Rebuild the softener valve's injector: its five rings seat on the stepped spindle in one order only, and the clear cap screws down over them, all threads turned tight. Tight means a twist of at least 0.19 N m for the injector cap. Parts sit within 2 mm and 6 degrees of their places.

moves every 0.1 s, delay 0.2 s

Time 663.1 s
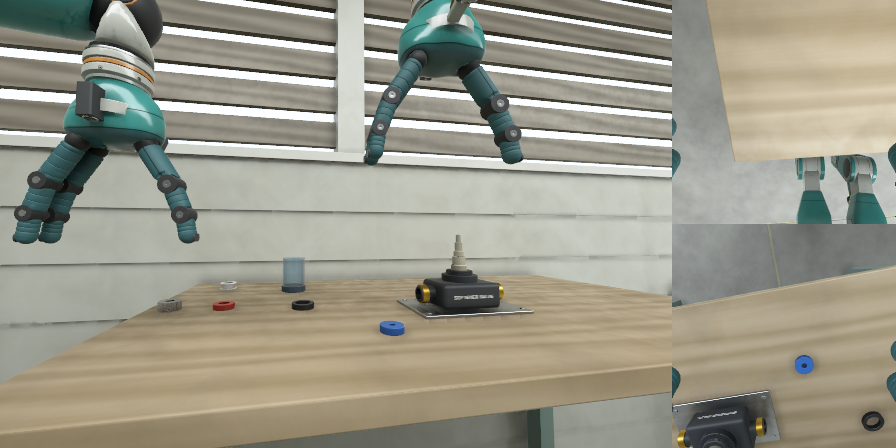C497 R529480322500600500400500496126t500425646i512574647m488574647e595434289 L443499321500600501600500504126t500575645i512426647m488426647e384454278

hold
B504498497
B513493490
B526487479
B539480470
B548475463
B552472459
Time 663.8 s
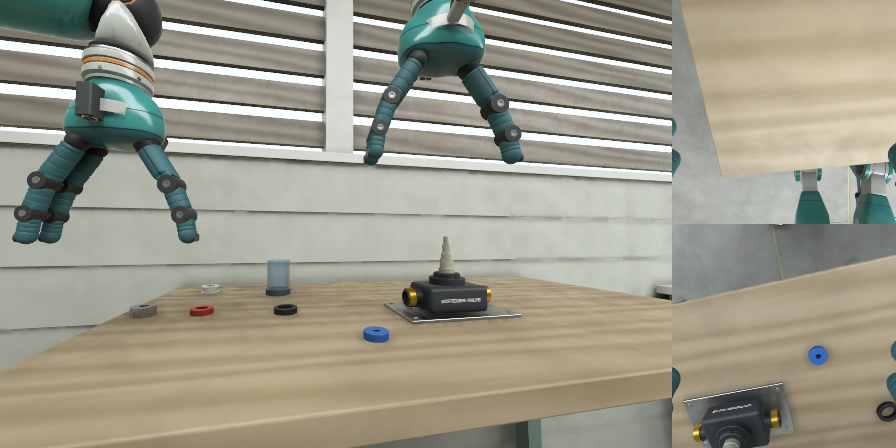C496 R534477322501600500400501498126t500425646i512574647m488574647e598431289 L448496323500600501600500503126t500575645i512426647m488426647e387452277

B553472458
B550473460
B544476465
B535481472
B523488482
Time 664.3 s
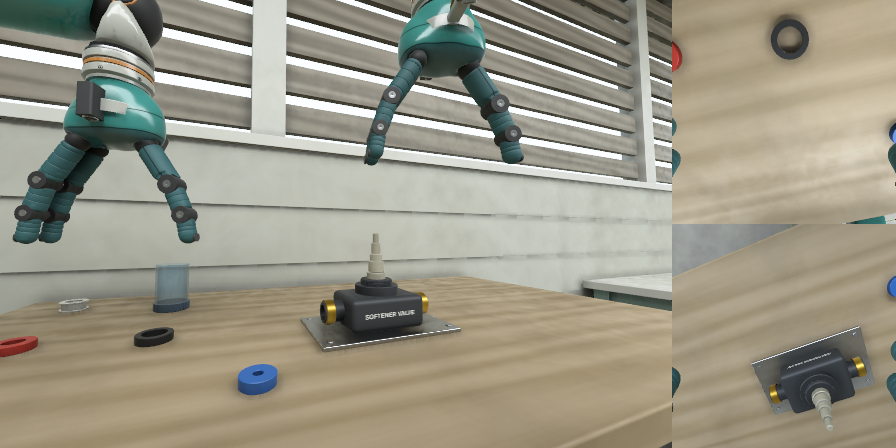C498 R534480319500600500400500498126t500425646i512574647m488574647e597434284 L448499320500600501600500503126t500575645i512426647m488426647e386455273

B510495492
hold
hold
hold
hold
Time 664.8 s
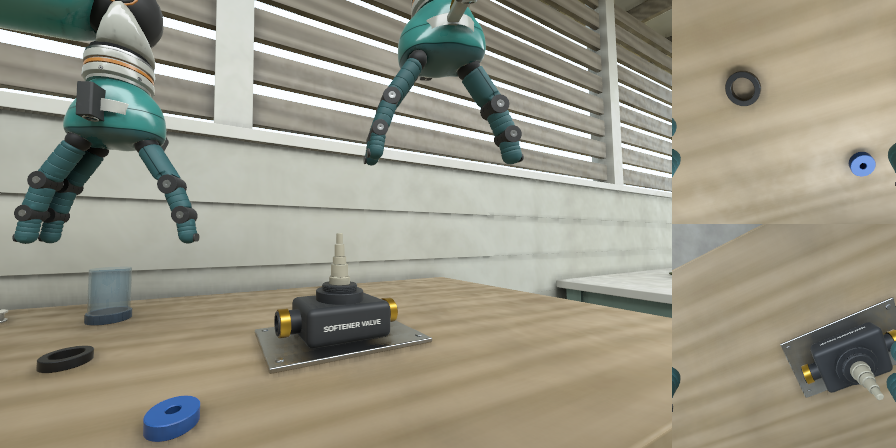C497 R525480319500600500400500495126t500425646i512574647m488574647e592434287 L440499318500600501600500505126t500575645i512426647m488426647e381455274

hold
hold
hold
R514500500 L498502500t500492500i500508500m500508500
R529500502 L496505501499500500500t500488500i500512500m500512500
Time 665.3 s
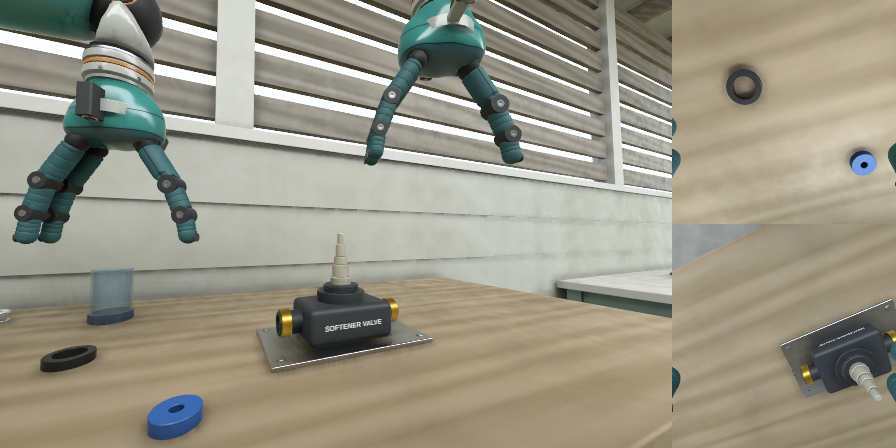C497 R526480321500600500400500497126t500425646i512574647m488574647e592434288 L440500320500600501600500504126t500575645i512426647m488426647e381455277

R541500502 L495506501t500489500i500511500m500511500
R546500501 L494506502t500491500i500511500m500511500
R548500502e531508478 L492508502t500493500i500511500m500511500
R547500502500500500500e528507477 L491509501t500494500i500511500m500511500
R542500502e523507480 L491510501t500494500i500511500m500511500
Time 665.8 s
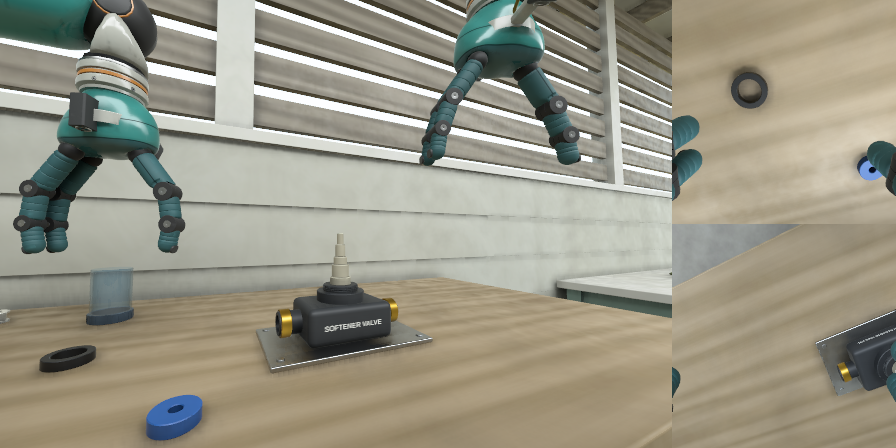C497 R544480321500600500400500497126t500425646i512574647m488574647e604438282 L438502321500600500600500504101t500560646i512442647m488442647e380456276

R534501501 L491511502t500494500i500511500m500511500
R519500501 L491512503t500493500i500511500m500511500
R506500500 L491512502t500492500i500511500m500511500
L491512502t500491500i500505500m500505500
L492512501t500491500i500505500m500505500
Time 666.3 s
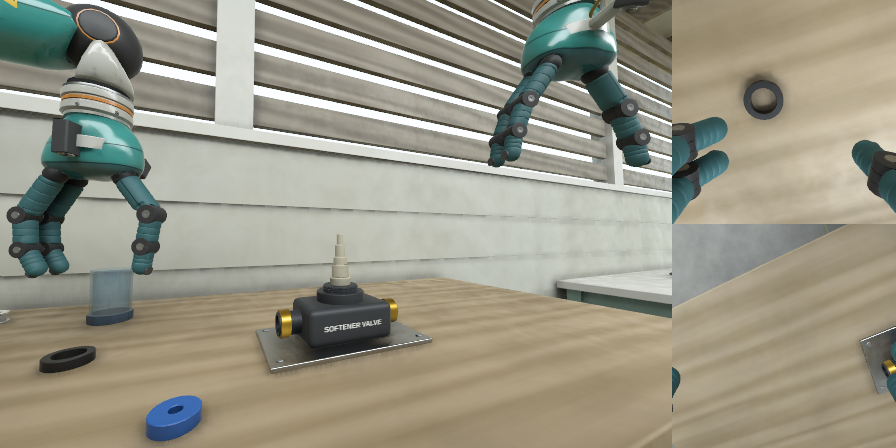C497 R561481322500600500400500497126t500425646i512574647m488574647e614441273 L433508322500600500600500504075t500551646i512459647m488459647e378458274

L493511501t500491500i500504500m500504500
L494511501t500491500
L495511501t500493499i500507499m500507499
L496510501t500498500i500501500m500501500
L497508500t500499500
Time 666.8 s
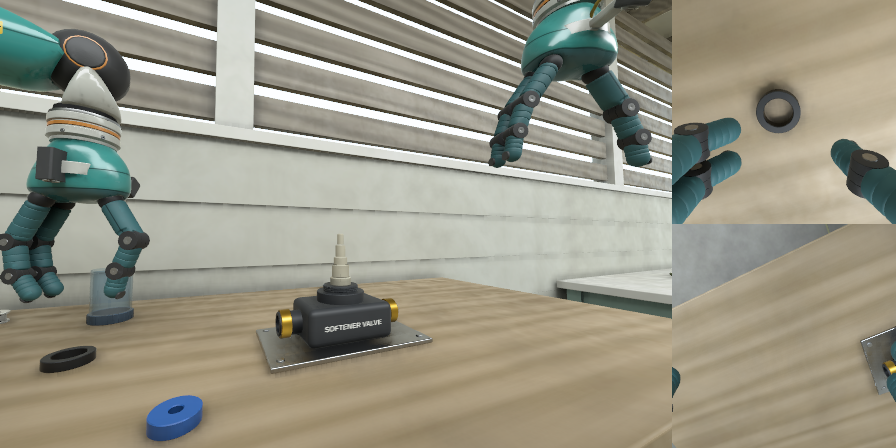C497 R561481322500600500400500497126t500425646i512574647m488574647e615441273 L429514323500600500600500504054t500537646i512466647m488466647e376461272

L498507500t500499500i500498500m500498500
L499506500
L500505500
L500503500
hold
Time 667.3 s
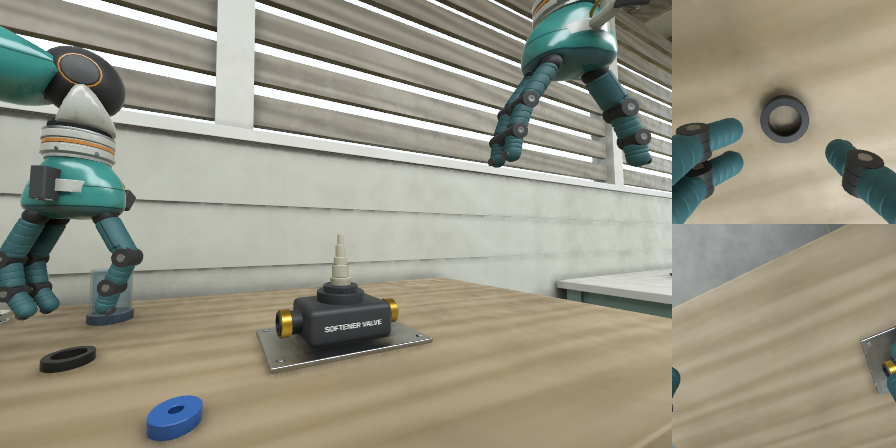C497 R561481322500600500400500497126t500425646i512574647m488574647e615441273 L428518323500600500600500504051t500535646i512467647m488467647e375462271

hold
L501514500
L502526500
R500500501 L502527500
L500520501
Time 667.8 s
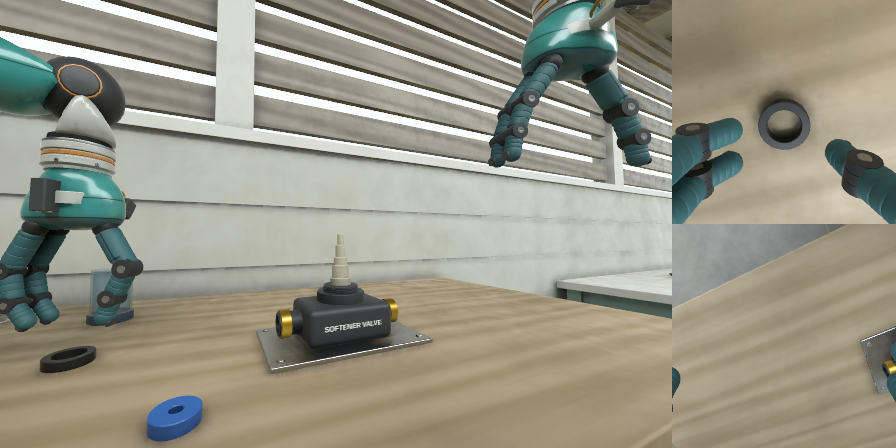C497 R561481322500600500400500497126t500425646i512574647m488574647e614441273 L428523323500600500600500504051t500535646i512466647m488466647e375463271

L500514500
L500508500
hold
L500503500
Lt500496500i500504500m500504500
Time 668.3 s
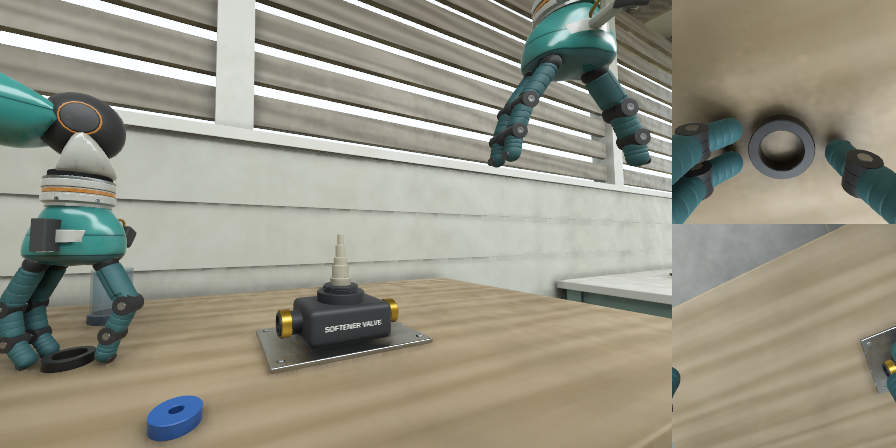C497 R561480322500600500400500497126t500425646i512574647m488574647e614441273 L429530323500600500600500504051t500535646i512466646m488466646e375467272

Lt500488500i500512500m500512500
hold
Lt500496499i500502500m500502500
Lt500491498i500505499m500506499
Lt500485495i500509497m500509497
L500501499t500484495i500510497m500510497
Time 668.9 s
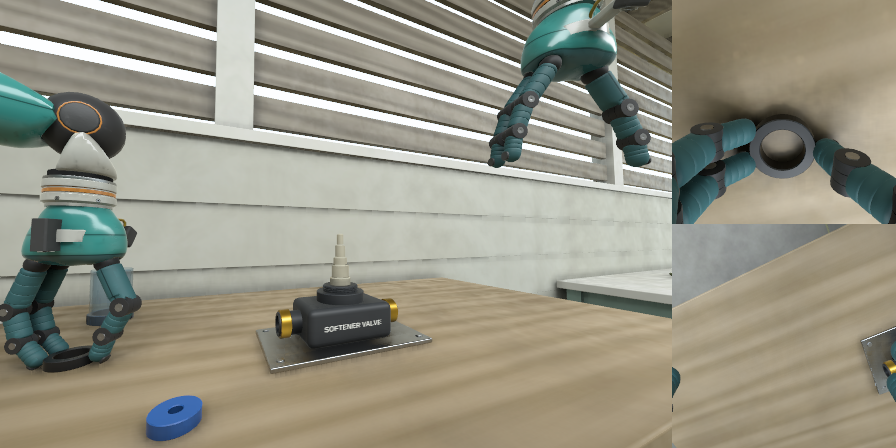C497 R561481322500600500400500497126t500425646i512574647m488574647e614441273 L429530324500600501600500504035t500527645i512475646m488475646e375467272

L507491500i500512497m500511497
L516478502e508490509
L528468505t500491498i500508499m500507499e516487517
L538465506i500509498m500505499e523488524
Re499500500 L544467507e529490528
